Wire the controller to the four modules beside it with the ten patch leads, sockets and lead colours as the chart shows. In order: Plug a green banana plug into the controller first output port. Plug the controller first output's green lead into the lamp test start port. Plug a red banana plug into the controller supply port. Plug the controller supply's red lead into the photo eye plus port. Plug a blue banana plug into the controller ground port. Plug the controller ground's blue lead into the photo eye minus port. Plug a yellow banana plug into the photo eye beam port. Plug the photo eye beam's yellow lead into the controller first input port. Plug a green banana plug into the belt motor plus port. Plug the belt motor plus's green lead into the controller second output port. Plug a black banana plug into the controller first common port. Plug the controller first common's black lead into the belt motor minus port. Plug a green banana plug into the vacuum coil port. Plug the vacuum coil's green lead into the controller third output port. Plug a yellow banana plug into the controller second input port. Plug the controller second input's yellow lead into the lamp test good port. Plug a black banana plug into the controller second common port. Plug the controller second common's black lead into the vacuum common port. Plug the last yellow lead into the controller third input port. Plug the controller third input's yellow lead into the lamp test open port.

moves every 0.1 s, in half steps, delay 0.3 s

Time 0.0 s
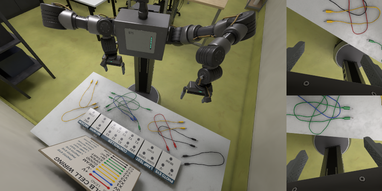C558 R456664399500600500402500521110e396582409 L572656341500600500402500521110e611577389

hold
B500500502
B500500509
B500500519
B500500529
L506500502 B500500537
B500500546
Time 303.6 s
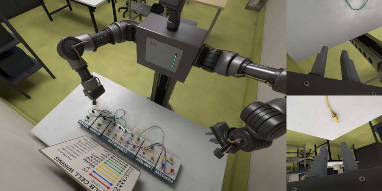C558 R409701391469571564410500456026e415601377 L580652287492596527455473585026e637577302

R479590541500474500500e478590514
R480594531499484502500e485592514 Le500500500
R483580524499492502500e488578515
R491548514
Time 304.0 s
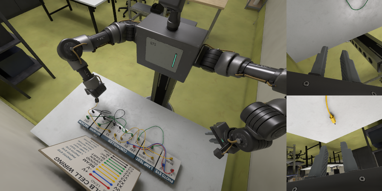C558 R405710399460571558418500443026e410612380 L580652288492596527455473585026e637576302

hold
hold
hold
hold
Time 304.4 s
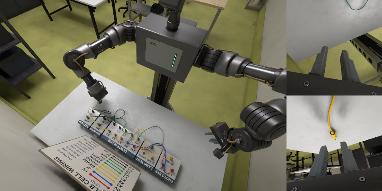C558 R402724403456571556421500438026e409623382 L579652287492596527455473585026e637577302

hold
R490508511
R481518523
R476528532501500498500e479524531
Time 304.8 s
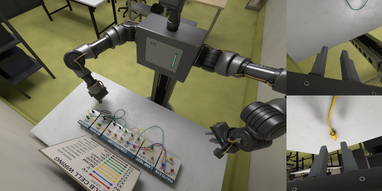C558 R402724403456571555421500438026e409623382 L580652287492596527455473585026e637577302

R476534532e480532531
R478536526e487534525
R485534518e491528518
R492524512
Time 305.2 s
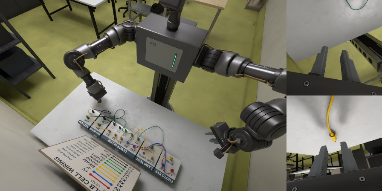C558 R399728408457571556421500438026e405627387 L580652287492596527455473585026e637577302

R495516507
hold
hold
hold
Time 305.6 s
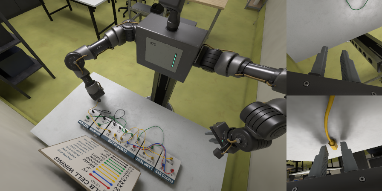C558 R396734411457571556421501438026e404632389 L580652287492596527455473585026e637577302

R500500500500498500474
hold
hold
hold
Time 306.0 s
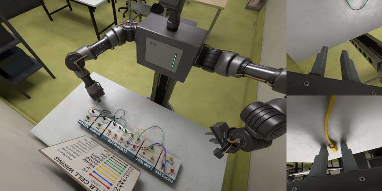C558 R396735411456571555422500438022e404632389 L580652287492596527455473585026e637577302

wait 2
R504466499
R510430497
R519398490
R527384488e500400489
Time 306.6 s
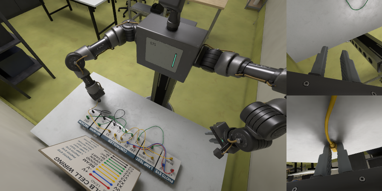C558 R396734411456571555422501437013e404631390 L580652287492596527455473585026e637577302

R538374484e517384476
R543370479e528380474
R548372479502502501500e541376474
R553374476e553370476
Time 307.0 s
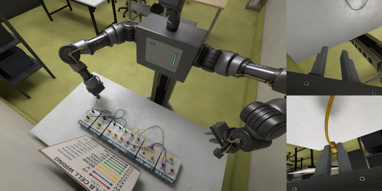C558 R400713409456572554422500437013e404611388 L580652287492596527455473585026e637576302

R557376476e569364478
R560378474e574370488
R562378473e571378502
R568382471e574388511
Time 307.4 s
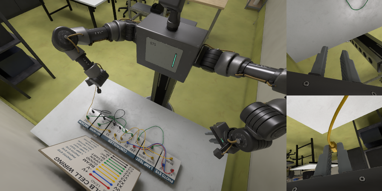C558 R410688404456571554422500437013e414585384 L580652287492596527455473585026e637577302

R573386466e598384511
R578394464e605394514
R589408457e603418509
R600424450e598444499
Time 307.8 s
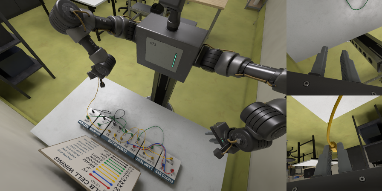C558 R423663398456571554422500437013e431560385 L580652287492596527455473585026e637576302

R610458439498502499500e593472476
R613492432494502500500e584498460
R606522427477504500500e558512463
R596540426458508500500e532514475
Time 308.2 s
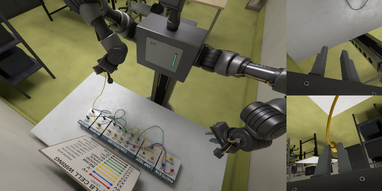C558 R442645389456571555422499437013e451547384 L580652287492596527455473585026e637576302

R582550425446510498500e513514481
R575554420442512496500e507522475
R567556413443512493500e501532468
R566556404444514491500
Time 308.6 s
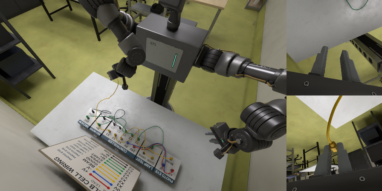C558 R462650374456580541420486442013e460550378 L580652287492596527455472585026e637577302

R563556399446514490500
R561556392447514488500
R559556392450512486500
R556556388452512485500
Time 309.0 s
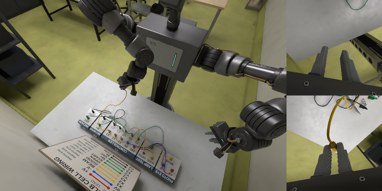C558 R475661357461592511414469458013e462557371 L580652287492596527455473585026e637577302

R555556386453512483500e513574452
R554554383455512482500e496590450
R552556383456512480500e494602451
R548558381457512478500e494602458
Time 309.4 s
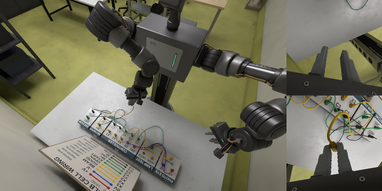C558 R487672335469594483409466477013e466569362 L580652287492596527455473585026e637577302

R547556385457510478500e487612464
R545558384456510476500e473636469
R539562389457510472500e454666480
R531566394458508470500e444674497
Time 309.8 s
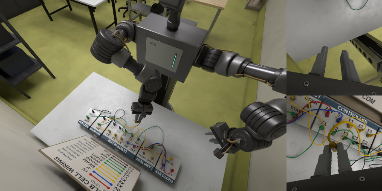C558 R497684311479589459403474495013e464589353 L580652287492596527455473585026e637576302

R519578409464508475500e454668511
R510586425472506482500
R501586454482504490500
R498576476
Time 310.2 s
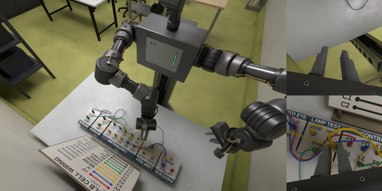C558 R504696289491577436400493506013e456622351 L580652287492596527455473585026e637577302

R498548493
hold
hold
hold
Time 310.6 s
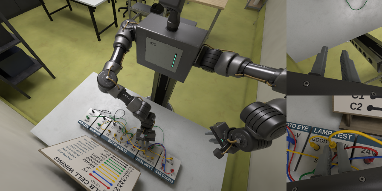C558 R505712280494571429400500509013e456636353 L580652287492596527455473585026e637577302

hold
R502514501
R504524501e511510500
R510520495
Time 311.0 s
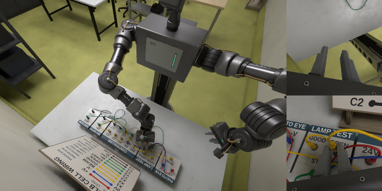C558 R505714280494570429400500508013e455636353 L580652287492596527455473585026e637577302

R515506486
R524502481e524514498
R527500478e525522500
R521500482e519518500
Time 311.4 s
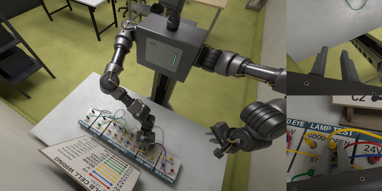C558 R506717279494570429400500509013e459638353 L580652287492596527455473585026e637577302

hold
R494500506
R479498518
R470498525
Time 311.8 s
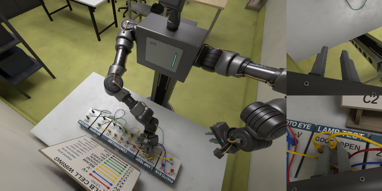C558 R511717275494571429400500508013e463641353 L580652287492596527455472585026e637577302

R472498524
R482500515
R494500506
hold
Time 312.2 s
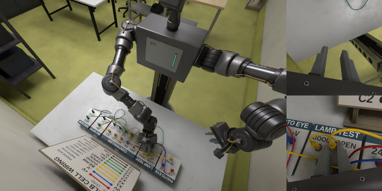C558 R507717279494570429400500508013e456641354 L580652287492596527455473585026e637577302

hold
hold
R497502501
hold
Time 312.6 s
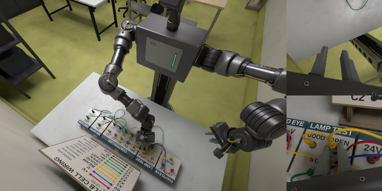C558 R505717280494570429400500508013e455641355 L580652287492596527455472585026e637577302

R498506499
R500508500
R500512500
R499512502
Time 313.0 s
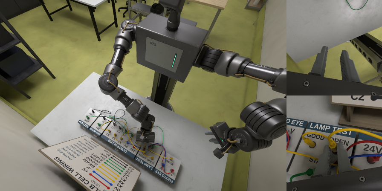C558 R505717280494570429400500508013e455641355 L580652287492596527455473585026e637577302

R499514502e504502499
R499516502e504502499
R499518502e504504499
R499516502
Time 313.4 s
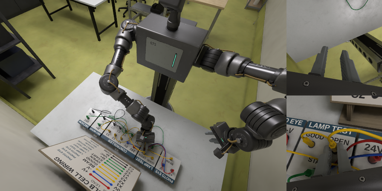C558 R505719280494570429400500509013e455642355 L580652287492596527455473585026e637577302

R499518502
R497522501
R497526501
R499526502
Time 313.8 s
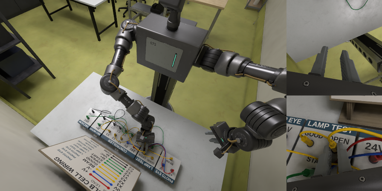C558 R505720280494569428400500509013e456643355 L580652288492596527455473585026e637577302

R498502499502500501500
hold
hold
hold
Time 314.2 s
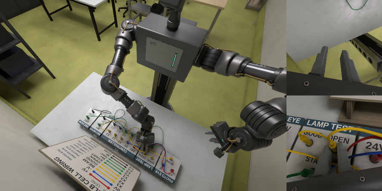C558 R505722280494569428400500509013e456643355 L580652288492596527455473585026e637577302

hold
hold
R499500502503500499500
R499498502
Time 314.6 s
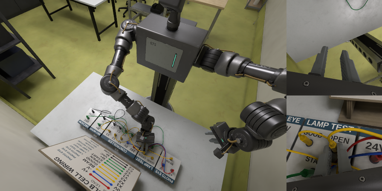C558 R505722280494569428400500508013e456643355 L580652288492596527455473585026e637577302

hold
hold
R499496502502500501513
hold
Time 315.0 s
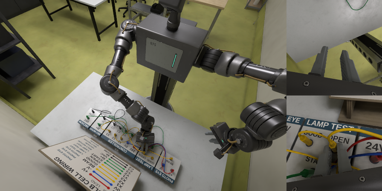C558 R505722280494570429400500508013e456643355 L580652287492596527455472585026e637577302

hold
hold
R499496504
R499474515
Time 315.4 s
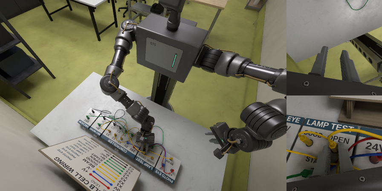C558 R505721280494571430400500508026e456643355 L580652287492596527455472585026e637577302

R501446526e477472498
R503416535e476458496
R504400535504500499500e483454494
R504392531515500499500e498442489
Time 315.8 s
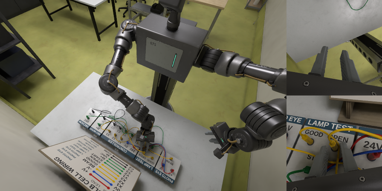C558 R505716283494571430400500508026e453641355 L580652287492596527455472585026e637577302

R503392529528500499500e510422482
R502400524540500499500e525386477
R503404522547502498500e538358484
R501414522547502498500e539366492
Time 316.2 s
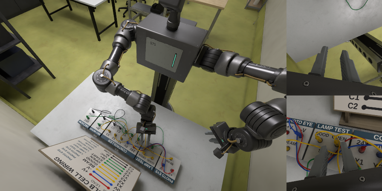C558 R506695290496577436400500508026e452629353 L580652287492596527455473585026e637577302

R501422522546502497500e542384500
R502436520539500497500e541410504
R501450515530500498500e540428506
R501470509517500500500
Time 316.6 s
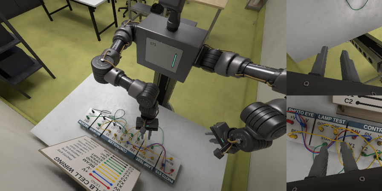C558 R506677294497593463400500508026e459603351 L580652287492596527455473585026e637576302

hold
R499498502503500499500
hold
hold
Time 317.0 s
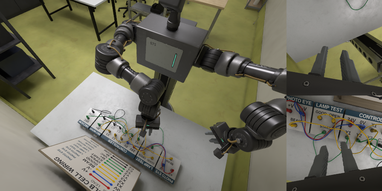C558 R506670296498597477400500508026e464593352 L580652287492596527455472585026e637577302

hold
hold
hold
hold
R500500500
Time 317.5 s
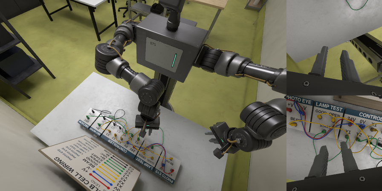C558 R506670296498597477400500508026e464593352 L580652287492596527455473585026e637577302

hold
hold
hold
hold
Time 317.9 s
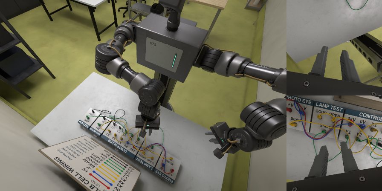C558 R506670296498597477400500508026e464593352 L580652287492596527455473585026e637577302

hold
hold
hold
hold
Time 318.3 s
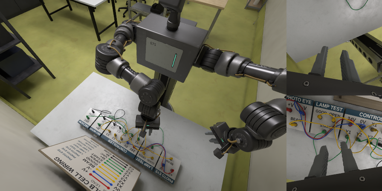C558 R506670296498597477400500508026e464593352 L580652287492596527455473585026e637577302

done
